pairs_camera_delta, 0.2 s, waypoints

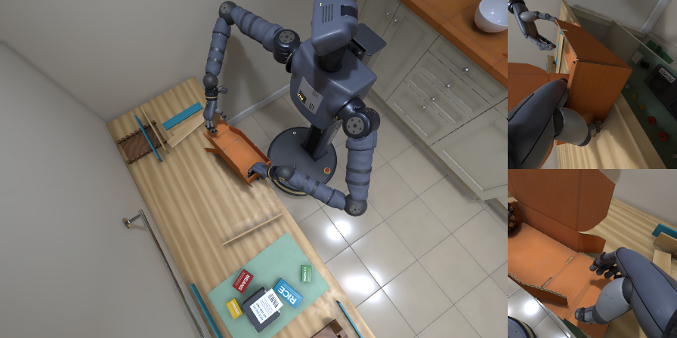R -176 -233 1269, 42 53 74, -57 79 -23, 68, tips 15 7 125, 21 89 126, 4 90 126, -13 91 122, -27 90 109. L 7 41 1224, -42 56 72, 56 78 -28, 3, tips 16 -37 123, 21 -55 125, 4 -55 124, -12 -53 122, -27 -52 109. Base. Camera 1995, -5 -31 -95

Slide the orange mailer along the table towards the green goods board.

R: position x=+23 y=+14 z=-11 rotation rx=-0.4 ry=+1.2 rz=-1.2 grip=+11 thumb thumb_x=+0 thumb_y=-9 thumb_z=-1 index index_x=+0 index_y=+6 index_z=-1 middle middle_x=+0 middle_y=+6 middle_z=-1 ring ring_x=+0 ring_y=+5 ring_z=+0 little little_x=+0 little_y=+6 little_z=-3 | L: position x=+21 y=+39 z=-12 rotation rx=+0.3 ry=+1.3 rz=+3.3 grip=-3 thumb thumb_x=+2 thumb_y=-27 thumb_z=-13 index index_x=-1 index_y=+15 index_z=-6 middle middle_x=+0 middle_y=+6 middle_z=-3 ring ring_x=+0 ring_y=+4 ring_z=-2 little little_x=+0 little_y=+1 little_z=+0 | base forward=+0 left=+0 turn_left=+0.0
